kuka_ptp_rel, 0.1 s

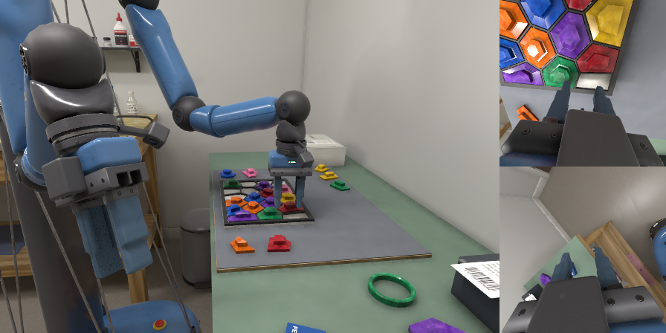R joints 40 -5 137 0 -106 69, 358 -449 177, 34 -28 -90, -88 26 -41, 39. L joints -27 24 80 0 -105 128, 524 -12 62, 0 1 -100, 98 19 0, 40. Torso joints 694. Base. Camera 532 -714 377, -14 94 -31, 99 15 1

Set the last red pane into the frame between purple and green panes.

L: PTP_REL {A1 -2.52, A2 1.97, A3 -3.32, A4 -0.06, A5 1.33, A6 -0.03}
